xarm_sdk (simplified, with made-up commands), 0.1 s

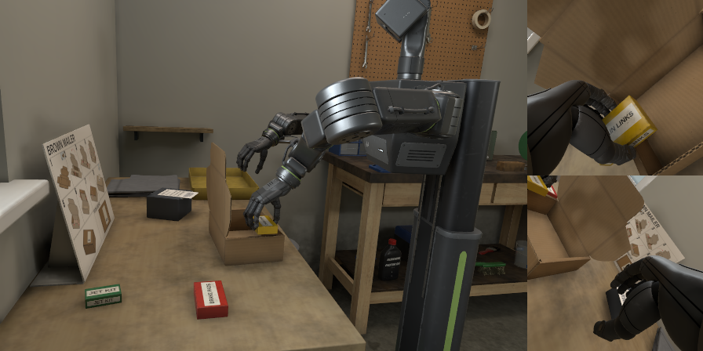R 459 -204 966, 27 7 -96, 72 64 25, 49, tips 12 9 104, 18 70 106, 3 70 105, -11 70 102, -23 72 92. L 432 140 902, 0 -1 -100, -97 -24 0, 45, tips 12 -9 105, 18 -67 105, 3 -67 105, -11 -67 102, -23 -66 92. Base. Camera 491 1049 1221, -6 -98 -21, -100 5 5
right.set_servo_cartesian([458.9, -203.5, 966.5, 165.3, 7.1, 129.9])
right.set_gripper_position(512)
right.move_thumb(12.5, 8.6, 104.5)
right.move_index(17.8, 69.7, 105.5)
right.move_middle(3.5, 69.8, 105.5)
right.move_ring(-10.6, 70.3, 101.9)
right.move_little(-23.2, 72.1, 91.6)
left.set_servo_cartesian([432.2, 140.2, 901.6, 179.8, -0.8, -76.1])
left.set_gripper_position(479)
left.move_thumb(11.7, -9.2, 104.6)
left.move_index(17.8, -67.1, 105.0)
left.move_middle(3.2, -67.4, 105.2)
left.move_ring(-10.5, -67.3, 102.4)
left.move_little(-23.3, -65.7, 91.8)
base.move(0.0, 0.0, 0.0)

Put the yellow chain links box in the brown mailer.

right.set_servo_cartesian([459.4, -205.3, 965.8, 165.2, 7.0, 129.9])
right.set_gripper_position(513)
right.move_thumb(12.5, 8.6, 104.4)
right.move_index(17.5, 70.4, 105.0)
right.move_middle(3.5, 69.4, 105.2)
right.move_ring(-10.5, 69.6, 102.4)
right.move_little(-23.2, 71.3, 91.8)
left.set_servo_cartesian([437.2, 94.0, 883.8, 180.0, -0.3, -75.8])
left.set_gripper_position(322)
left.move_thumb(11.6, -22.7, 103.1)
left.move_index(17.7, -60.4, 104.5)
left.move_middle(3.3, -64.6, 104.5)
left.move_ring(-10.3, -65.7, 102.3)
left.move_little(-23.1, -64.5, 91.9)
base.move(0.0, -0.1, 0.0)
